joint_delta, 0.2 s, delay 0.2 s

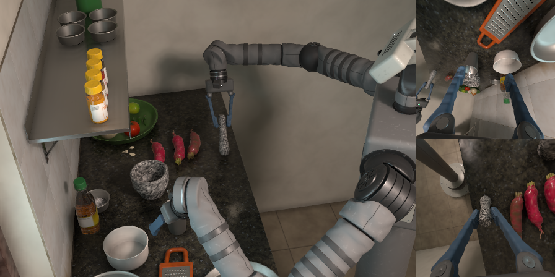R joints 78 41 -75 59 -116 116 -135, 619 -301 116, -16 36 -92, 91 42 1, 26. L joints 36 42 -11 112 108 -122 34, 567 282 197, 41 -37 -83, 67 74 0, 100. Camera 77 1230 1263, 29 -75 -60, -94 -33 -5

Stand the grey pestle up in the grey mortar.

R528497562575502487721474
